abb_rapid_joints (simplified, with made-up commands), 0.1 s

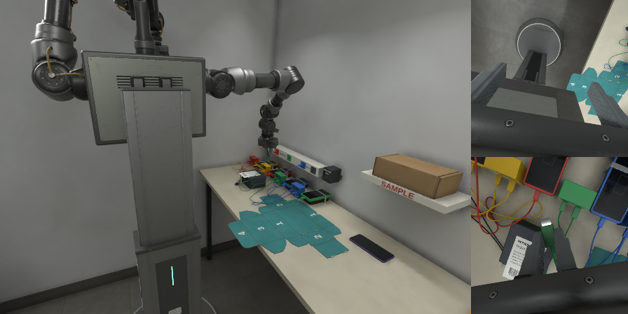R joints 4 96 -49 101 -36 -18 152, 301 -695 198, 17 -26 -95, -84 -55 0, 15. L joints 162 -3 -103 112 -31 56 -130, 260 -58 639, 0 0 -100, 0 -100 0, 110. Torso joints 914. Base. Camera -855 106 653, 85 -42 -32, -44 -90 3
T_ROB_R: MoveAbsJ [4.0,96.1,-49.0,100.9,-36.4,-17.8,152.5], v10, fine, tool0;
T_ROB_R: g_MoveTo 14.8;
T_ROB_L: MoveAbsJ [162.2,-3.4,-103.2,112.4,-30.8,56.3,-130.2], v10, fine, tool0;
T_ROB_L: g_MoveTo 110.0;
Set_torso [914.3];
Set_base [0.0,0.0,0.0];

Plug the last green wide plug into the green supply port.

T_ROB_R: MoveAbsJ [11.7,85.2,-39.2,86.3,-58.3,-21.0,166.4], v600, fine, tool0;
T_ROB_R: g_MoveTo 0.2;
T_ROB_L: MoveAbsJ [162.2,-3.4,-103.2,112.3,-30.8,56.4,-130.2], v10, fine, tool0;
Set_base [0.1,0.0,0.0];
